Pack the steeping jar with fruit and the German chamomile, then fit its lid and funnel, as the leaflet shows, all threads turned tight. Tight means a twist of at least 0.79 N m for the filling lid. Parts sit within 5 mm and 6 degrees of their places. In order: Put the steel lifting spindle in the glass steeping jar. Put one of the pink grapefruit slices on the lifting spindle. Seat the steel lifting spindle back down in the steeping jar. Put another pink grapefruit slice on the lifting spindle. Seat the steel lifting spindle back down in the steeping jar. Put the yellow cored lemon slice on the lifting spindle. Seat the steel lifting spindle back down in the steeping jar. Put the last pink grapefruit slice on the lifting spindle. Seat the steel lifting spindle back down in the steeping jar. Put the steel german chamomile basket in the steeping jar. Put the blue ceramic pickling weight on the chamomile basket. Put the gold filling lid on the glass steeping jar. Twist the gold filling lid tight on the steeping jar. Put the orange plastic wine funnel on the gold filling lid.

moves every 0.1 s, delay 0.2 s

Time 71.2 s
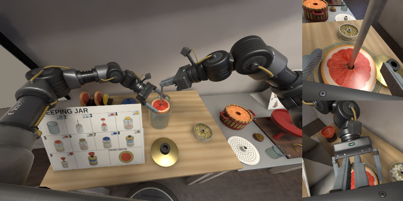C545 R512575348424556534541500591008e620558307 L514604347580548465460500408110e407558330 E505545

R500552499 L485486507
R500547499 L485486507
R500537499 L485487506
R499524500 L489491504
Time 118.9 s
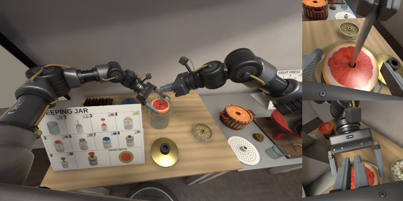C545 R512582348425556534541500591008e620563307 L515605347579550465459499409110e408557330 E505545

R500539499e503527493 L484486507
R500538499e504526492 L484486507
R500531499e503521493 L485486507
R500522498 L486487506
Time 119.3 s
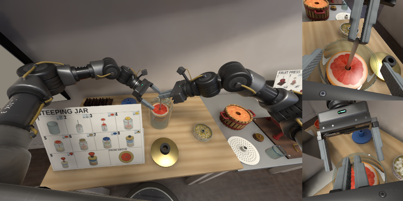C545 R512595348425556534541501591008e621572304 L509600349579550465459499409110e404553329 E505545

R500514499 L489490504
R500510499
R500508499
hold
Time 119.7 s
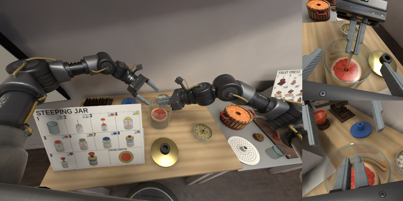C545 R512604348425556534541500591008e621578303 L504595351579550465459499409110e402550328 E505545

hold
hold
R500501500500500500526 L490500503500497501500
L478500506500493501500
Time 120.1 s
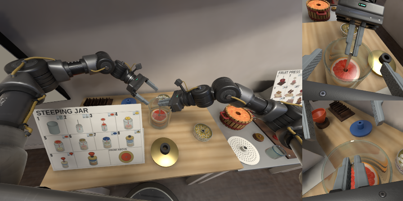C545 R512605348424556534541500591008e621578303 L504595351579550465459499409110e402550328 E505545

L463499510500489502500
L453499511500486502500
L447499514500484503500
R502499499 L445500514500483503500e455497471
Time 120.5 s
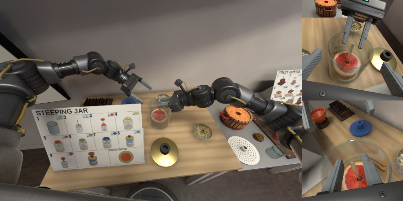C545 R512605348424556534541500591034e621579302 L489595355582552477474499403110e390550322 E505545

R509495496 L445500515500483503500e458494470
R518490492499500499500 L444500514500483503500e463496468
R532490487497501496500 L443500514500483503500
R542495483495503492500 L444499514499483503500
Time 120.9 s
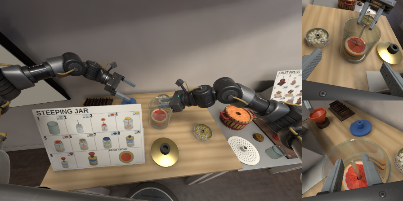C545 R515604347425556534541501591034e624577301 L470595360583555494495498400110e374549310 E505545

R548505481493505488500 L444500515499483503500
R549513481491506486500 L443500515500483504500
R549518482490506484500 L443500515500483504500
R549518482489506483500 L442500515500482503500
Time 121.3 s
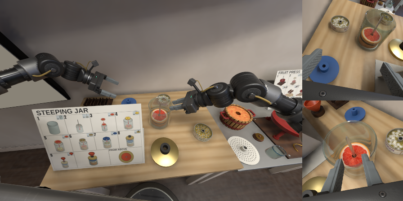C545 R532605340435569533546502589034e633569295 L448595366580558513518498402110e363549299 E505545

R550518482489506483500 L442500515500482503500
R550518482489506483500e510474492 L442500514500483503500
R550518481489506483500e510467492 L444499513499484503500
R550517482490506483500e509461491 L449500512499484503500
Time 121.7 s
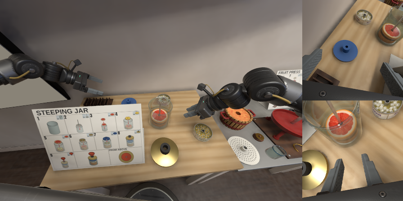C545 R552612333454585526554503584034e638561291 L425595372573561531540499409110e356549288 E505545

R549516482490506483500e505464493 L458500511500487503500
R545515483490505485500e503470494 L469500508500491502500
R537512486492504488500e500476496 L483500504500495501500
R528509490494503491500e500481497
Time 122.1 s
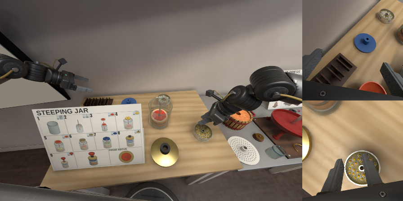C545 R572619326477596516561501579034e641548288 L407595376564564543556499417110e353549283 E505545

R515504494497502494500
hold
hold
hold
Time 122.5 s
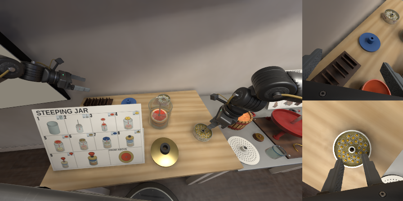C545 R577620323484598513563500577034e641543287 L406595376563564544557500418110e352549282 E505545

hold
hold
R499510500e499501502
R497520501e497503505
R495529501e495509508
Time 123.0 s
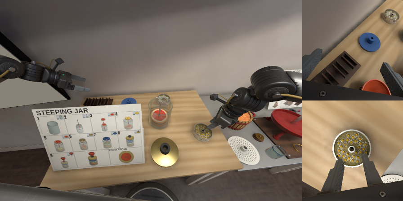C545 R577621324484598513563500577034e641543287 L406595376563564544557500418110e352549282 E505545

R495532502e494516509
R496530502e496518507
R497524502e499517504
R498518501e497512504
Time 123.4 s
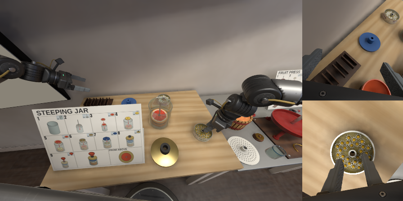C545 R575633324484598513563500577034e639548290 L406595376563564544557500418110e352549282 E505545

R498514501e498508503 L500499500
hold
R500503500
hold
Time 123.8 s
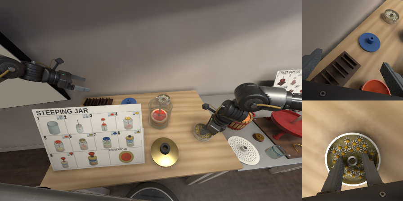C545 R575639325484598513563500577034e638551292 L406595376563564544557500418110e352549282 E505545

R500500500
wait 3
R500500500
hold
hold
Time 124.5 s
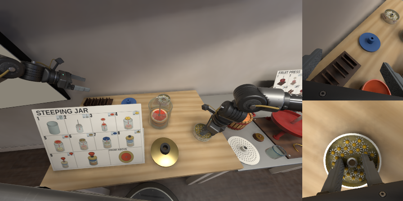C545 R575639325484598513563500577034e638551292 L406595376563564544557500418110e352549282 E505545

R500500500500500501466
hold
R500500500500500500500
hold
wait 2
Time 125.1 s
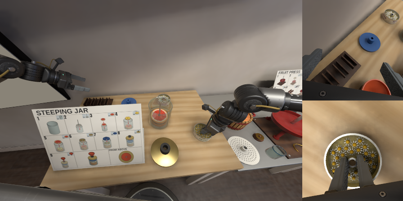C545 R575639325484598513563500577017e638552292 L406595376563564544557500418110e352549282 E505545

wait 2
R500490500
R499479500
R496471498
R491470495500499500500
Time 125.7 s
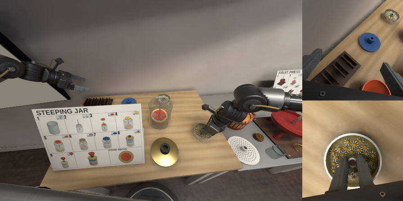C545 R575637325484598513563500577017e638549291 L406595376563564544557500418110e352549282 E505545

R481472490500498500500
R471475487500497500500
R462474485500496500500
R456470487500496500500e467473525
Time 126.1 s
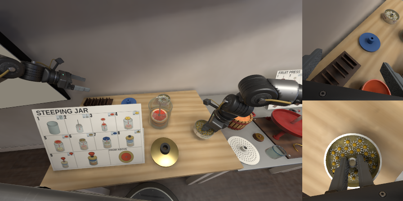C545 R570626322484598513562500578017e635543294 L406595376563564544557500418110e352549282 E505545

R454467491499495500500e462468525
R454466497499495500500e459468523
R457465506500494500500e462470518
R459464514500494500500e463472515
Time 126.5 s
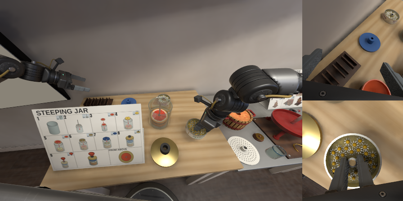C545 R551613318483598511557500582017e621531303 L406595376563564544557500418110e352549282 E505545

R464465522500495500500e467475511
R468468527500495501500e469473506
R475475528500496501500e474473502
R480481527500497500500e476479502
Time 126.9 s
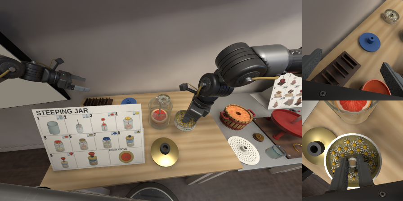C545 R538601324483598510551500586017e608521308 L406595376563564544557500418110e352549282 E505545

R477488527501497500500e473490507
R471494529501496500500e468498512
R466499531501495500500e462501514
R465501531500496500500e461502513
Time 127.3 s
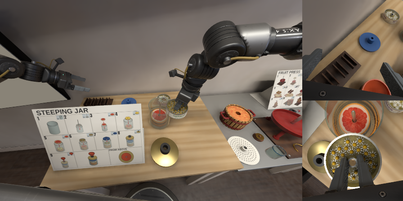C545 R528594335482598509547500588017e597515310 L406595376563564544557500418110e352549282 E505545

R469502526500497500500
R477501520501497501500
R488500511
R496500504
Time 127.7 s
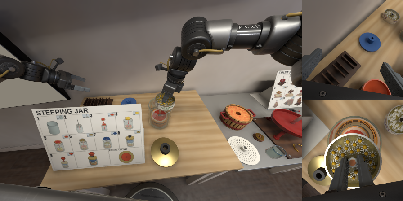C545 R516595345482598508542501591017e583516314 L406595376563564544557499418110e353549282 E505545

R500500500500500500500
hold
hold
R500506499 L500500500
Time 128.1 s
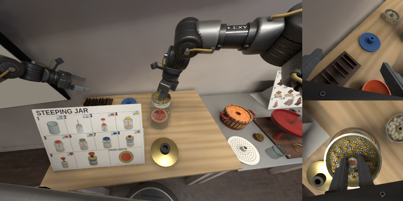C545 R514595348481598508541500591017e581517315 L406595376563564544557500418110e352549282 E505545

R500513499
R501518499
R501521500
R500527500
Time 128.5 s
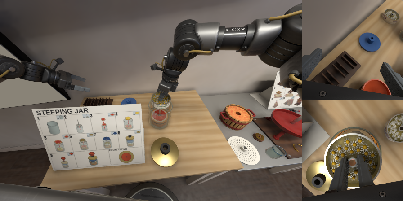C545 R514598347481598508541500591017e582519316 L406595376563564544557500418110e352549282 E505545

R500535500
R500540500
R501541500
R501533500
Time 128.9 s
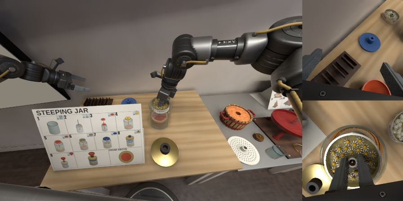C545 R514609347481598508541500591017e581528319 L406595376563564544557500418110e352549282 E505545

R500523499
R500516499
R500512499
R500507500
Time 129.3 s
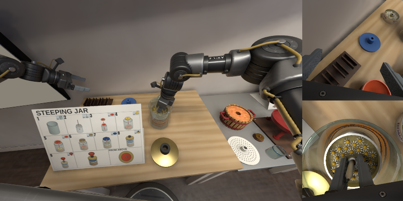C545 R514622347481598508541500591017e581535321 L406595376563564544557500418110e352549282 E505545

hold
hold
R500500500500500500510
R500500500500500500509
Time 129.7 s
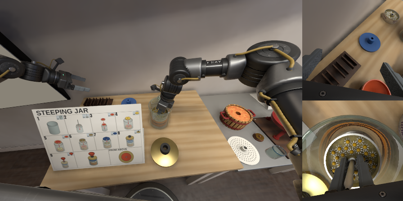C545 R514624347481598508541500591017e581536321 L406595376563564544557500418110e352549282 E505545

hold
hold
hold
hold
hold
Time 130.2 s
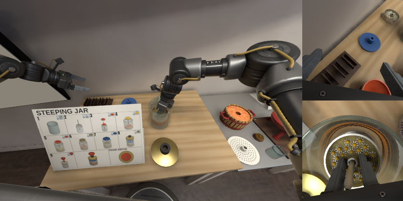C545 R514624347481598508541500591026e581536321 L406595376563564544557500418110e352549282 E505545

hold
R501489500 L510505501499501503460
R501477500 L522512503497503505460
R500461500 L537520505496505508460
R501453500e501466491 L546525506495506510466e524493536
R504447500500500501500e506462487 L551528506494507512500
R511448499501500503500e518467485 L552528506494507512500
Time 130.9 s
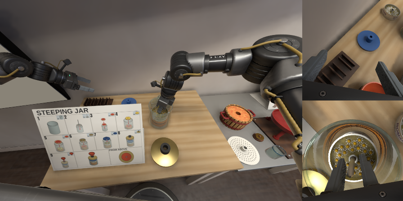C545 R514614347481598508541500591026e582528319 L416601377560570538554500416077e358548292 E505545

R527462499503500508500 L552529506494507512500
R542478499506501512500 L553529507494507512500
R554494499507501515500 L552528507494507512500
R556498498507500516500 L550526506494507512500
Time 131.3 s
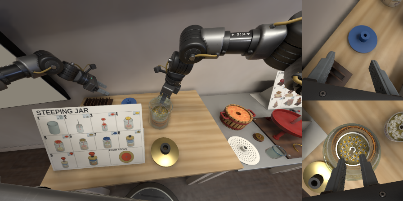C545 R523596347473595513541500591026e598520312 L439614381550583525544501410065e374546310 E505545

R555501498507500517500 L540521504495506509500
R553499498507500517500 L528515503497504507500
R553499497507501517500 L513509501
R553499497507501516500e559530444
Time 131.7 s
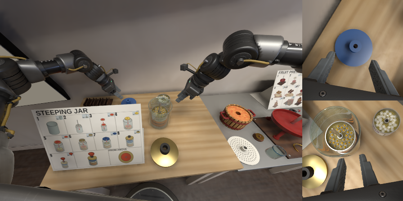C545 R540596347455587521542500591026e627531297 L453622382541590516537499407065e390546322 E505545

R552499497507500515500e548526445 L500500500500500500500
R549499498507500515500
R539499499506500512500 L500499500
R529500500504501509500
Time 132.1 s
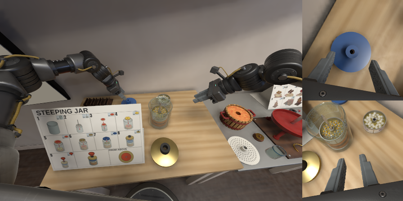C545 R561595346438573528542500591026e648542277 L455623383539591515536500407065e392546324 E505545

R515499500502500505500
hold
hold
hold
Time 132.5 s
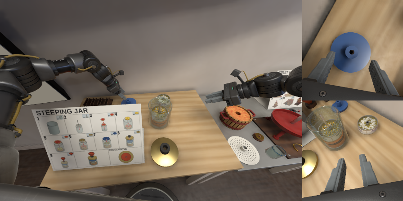C545 R572595346430564532542501591026e652546269 L455623383539591515536500407065e392546323 E505545

hold
L503508501
L505518502
L508528503
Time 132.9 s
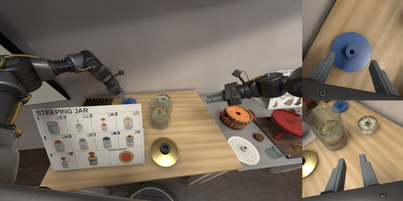C545 R572595346430564532542501591026e652546269 L456623383539591515536500407065e393547324 E505545

L508531503
L508528503
L506523502
L505517502
